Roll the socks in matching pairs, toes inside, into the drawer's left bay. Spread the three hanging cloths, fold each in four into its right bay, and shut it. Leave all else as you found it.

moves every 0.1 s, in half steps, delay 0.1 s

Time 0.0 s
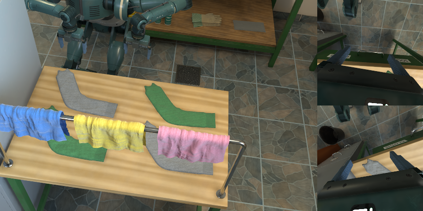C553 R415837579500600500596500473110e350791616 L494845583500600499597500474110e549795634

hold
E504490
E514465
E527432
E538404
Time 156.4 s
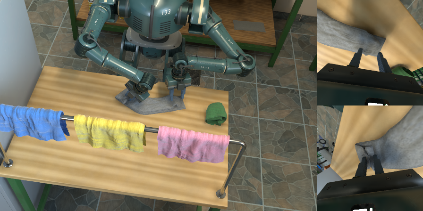C553 R486856523463588530568548444020e440783531 L544849518504599484596501527043e615804535

R505500495493500493500 L502468500500502500500
R507500495493500491500 L510468499502508500500
R511500493491500489500 L524466497504512500500
R513500488490500487500 L539462493506514499500
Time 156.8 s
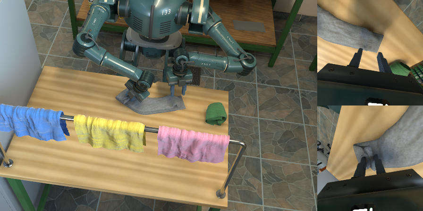C553 R487856522467591527570542442025e438782531 L544842518504599484597500524043e616801534

R513500488490500487503 L551460492506514499500
R515500488490500487500 L559460491506512499500
R517498488488500487500 L563462490506512501500
R513498488488500487500 L560466493506514501500
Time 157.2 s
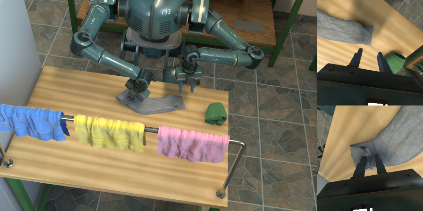C553 R490856520476595520573531439028e435782532 L555834516502599488599499515043e624796540

R509496491488500487500 L554470493506514499500
R505490495491500489500 L548474494506514499500
R502480498491500489503 L542478495506514499500
R500468500491500489500 L540480497508516499500
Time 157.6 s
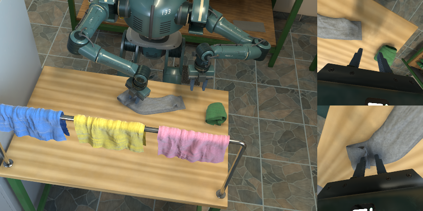C553 R492855518485598512576520437028e431781533 L566827515501600492600500505043e632792549

R500460500493500489500 L536482498508516499500
R500462500493500489500 L530486498508516499500
R498470502491500489503 L520492500508514499500e505488507
R495484505491500489500 L510496499
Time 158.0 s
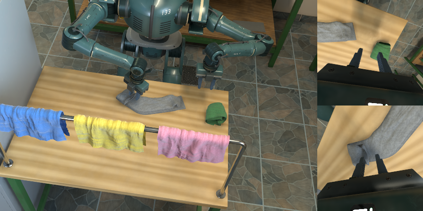C553 R492847518493600506577509437031e425777535 L574824515500600497600500493043e635790554

R491494507491500489500 L504498500502504500500
R485500512491500489500
R478500517490500487503
R469502524490500487500
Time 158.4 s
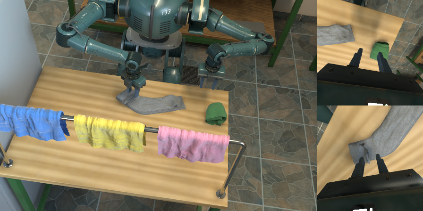C553 R490845519501600499577498436034e418776539 L575823515500600500599500488043e636788554

R463504529491500489500
R462506533491500489500
R462506533491500489500
R469504526493500491500
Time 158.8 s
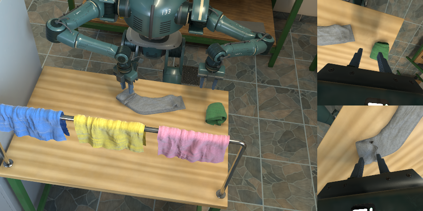C553 R483846525510599491576487437037e406778547 L575823515500600500599500488043e636788554

R480504517495500495500
R491504509
hold
R500500500
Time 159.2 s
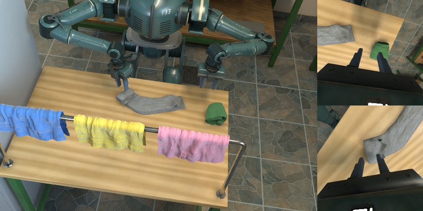C553 R479847529515598487576480438037e399779554 L575823515500600500599500488043e636788554

hold
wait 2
R502504498
R504510498500502500503
R506518497500506500500e509500491
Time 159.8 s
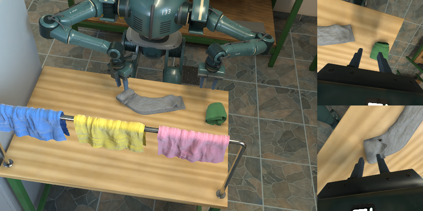C553 R479847529515598487576481438037e399779553 L575823515500600500599500488043e636788554

R505524495500508500500e507508491
R503528496e505512493
R504532498502504500500
R502530498
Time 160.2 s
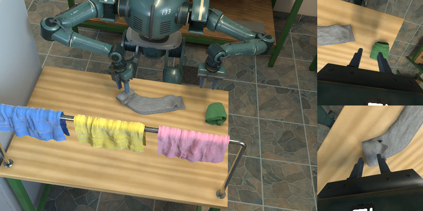C553 R480852528514598487573481435040e400781552 L575823515500600500599500488043e636789554

R500528500
R498522500
R500514500
hold
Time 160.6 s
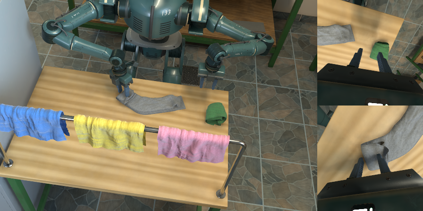C553 R480857528514598488572481434040e401784551 L575823515500600500599500488043e635789554

hold
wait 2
R500502500
hold
R500504500
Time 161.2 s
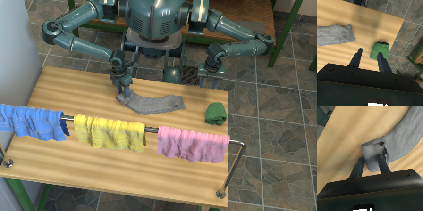C553 R480858528514598488572481434040e401785551 L575823515500600500599500488043e635789554

R500504500
hold
R500502500500500500495
R502502498498500498500
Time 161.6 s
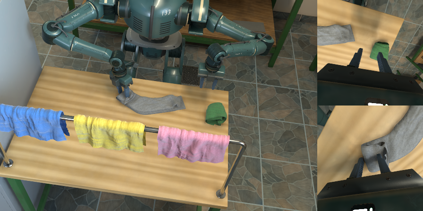C553 R480859528514598488572481434040e401785551 L575823515500600500599500488043e635789554

R503502496496500497492
R503502496
R504502498498500496496
R503502496496500497500
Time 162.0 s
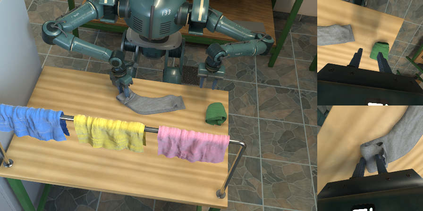C553 R481859527516598485572478434027e401785551 L575823515500600500599500488043e635789554

R502502498496500497496
R504502498496500497500
R504502498495500495496
R503502496495500495500
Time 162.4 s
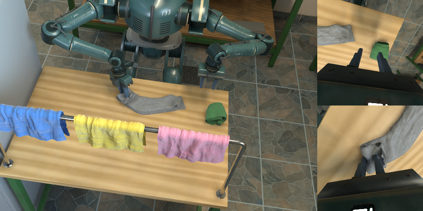C553 R481859527519597482571474435019e400786552 L575823515500600500599500488043e635789554

R503502496495500495496
R503502496495500495500
R504502498495500495495
R504502498495500495500
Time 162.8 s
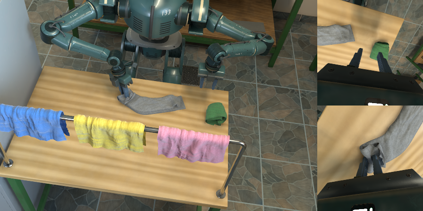C553 R482859526523595479570469436011e399787553 L575823515500600500599500488043e635789554

R502502498495500495496
R502502498495500495500
R503502496495500495500
R503502496493500495500
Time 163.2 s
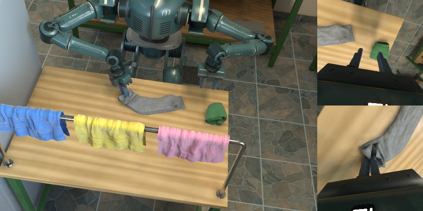C553 R483859526527593476569464437006e397788555 L575823515500600500599500488043e635789554

R502502498493500495500
R502502498
hold
R502502498500500498500
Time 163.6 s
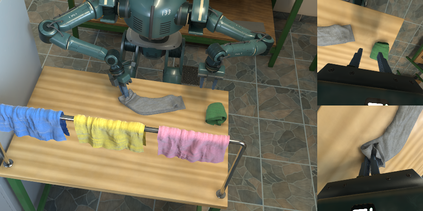C553 R483859525530591472568460438006e396789557 L575823515500600500599500488043e635789554

R500502500
hold
hold
R500498500502500504500
R502492500507500507500
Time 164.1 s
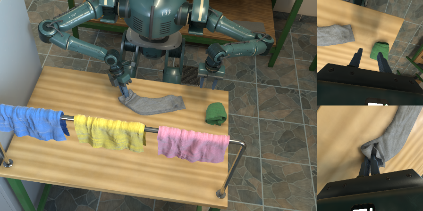C553 R483859525530591472567459439006e395790557 L575823515500600500599500488043e635789554

R504484498512500513500
R505478495514498516500
R506474497517496520500
R506474497519498522500
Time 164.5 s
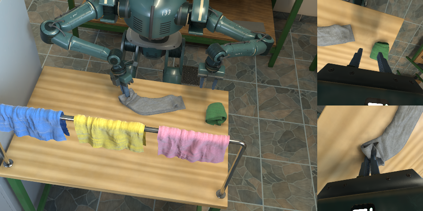C553 R483856525523595479571469436006e399786552 L575823515500600500599500488043e635789554

R506478497519498522500
R508484497519498522500
R507488495519496522500
R509490495519494522500
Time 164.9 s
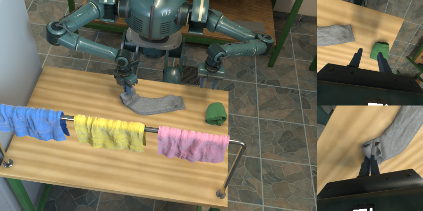C553 R485851524508599492575489435006e409780545 L575823515500600500599500488043e635789554

R509492495517494522500
R511492495517494522500
R511492493517494522500
R513492492517494522500
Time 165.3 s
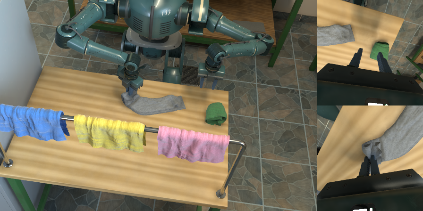C553 R487849523491599505578510438006e420778538 L575823515500600500599500488043e635789554

R513494492517494522500
R513494492517494522500
R513496492517494522500
R515496492517494522500
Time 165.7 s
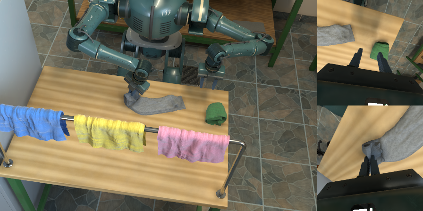C553 R489848521475595517577530444006e433777533 L575823515500600500599500488043e635789554

R517498490515494522500
R519502490515492522500e575506489
R519504490513490523500e576496495
R521506489513490523500e582496498
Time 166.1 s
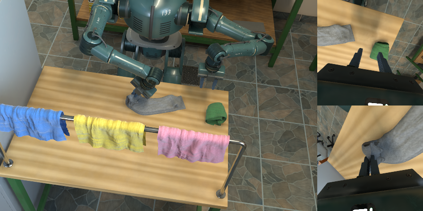C553 R493847519459587526573549452006e447779530 L575823515500600500599500488043e635789554

R521506487513490521500e579508501
R519508490512490519500e571516503
R517514490508492513500
R519516490505496509500
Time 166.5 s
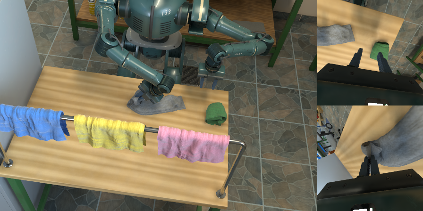C553 R497849517444577530568564463006e464780530 L575823515500600500599500488043e635789554

R517518490503496508500
R515518494503496506500
R511514495502498504500
R508510497
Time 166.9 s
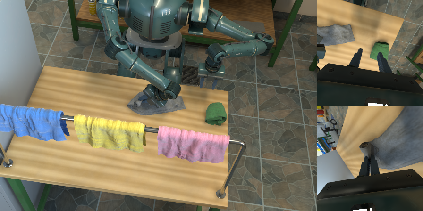C553 R501852515439573531565569467006e473785531 L575823515500600500599500488043e635789554

R502506498500498502500
R500502500
hold
hold
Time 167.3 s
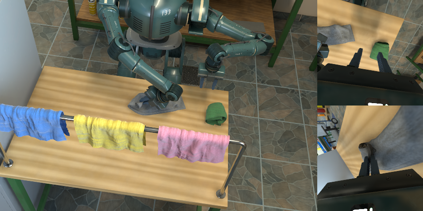C553 R502854515437572531564570468006e475786532 L575823515500600500599500488043e635789554

hold
R498500500498500498503
R496498502497500494500
R496498502497500492505
R498498500497500492500
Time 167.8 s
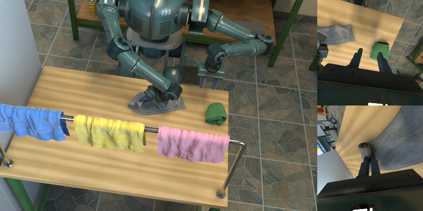C553 R501853515439573530565568467008e473785531 L575823515500600500599500488043e635789554

R500496500497502492506
R500496500497502492500
R500496500497500492505
R500496500495500493500
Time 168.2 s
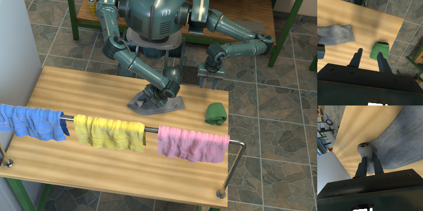C553 R501853515443577529569564465019e469783531 L575823515500600500599500488043e635789554

R504496500495500491500
R508496497495500489500
R513496492495500489504
R519496490494500487500
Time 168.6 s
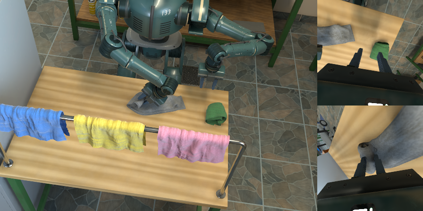C553 R502852515448582526573558463024e466781530 L575823515500600500599500488043e635789554

R523496489494500487500
R521494489492500487500
R515492492492500485505
R507486495492500481500
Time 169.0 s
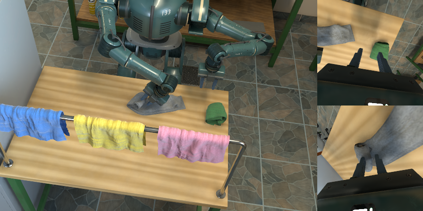C553 R506851513456587522578549461028e465780530 L575823515500600500599500488043e635789554

R500478498489500477503
R494470499487500477500
R488462499487500477504
R486460500489500477500
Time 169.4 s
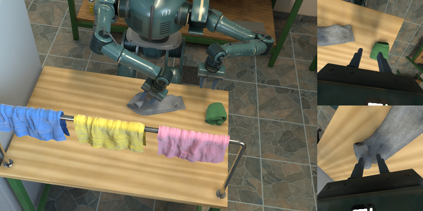C553 R506847512470594515584533458036e455775530 L575823515500600500599500488043e635789554

R482458498489500477500
R475460497492500483500
R471464495497498490500
R463466492497496494500
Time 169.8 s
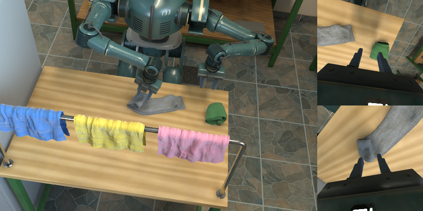C553 R502838512485599507588517456040e441770532 L575823515500600500599500488043e635789554

R456464487497496494500
R447464480497498494500
R439464475499498494503
R432466472499496494500
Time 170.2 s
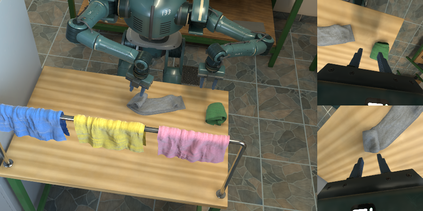C553 R493831509490599505590511458040e430767535 L575823515500600500599500488043e635789554

R425466467497496494500e443488529
R417466462497496494500e444488533
R415466460497496494500
R408466455497498494500
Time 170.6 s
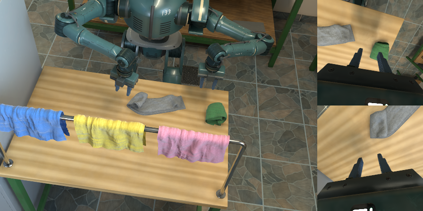C553 R478823502494600503591507460043e418764542 L575823515500600500599500488043e635789554

R401466452497498494500
R397468450498498496500
R402470454498496496500
R425478465498498496500
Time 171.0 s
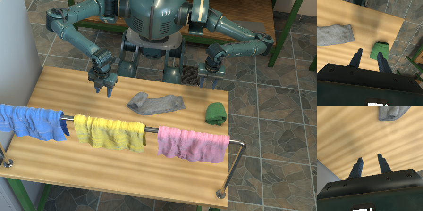C553 R458816492499600501592502462043e409765548 L575823515500600500599500488043e635789554

R453486476498498498500
R476494487
hold
R500500500
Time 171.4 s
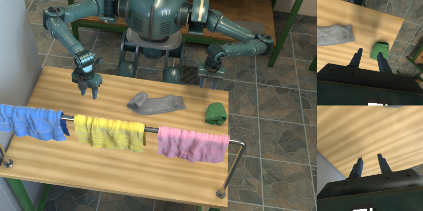C553 R446813487500600500593500463043e406766550 L575823515500600500599500488043e635789554

hold
Re498492500 L498500500e500490502
L490502501500502500500
L478506501500504498500
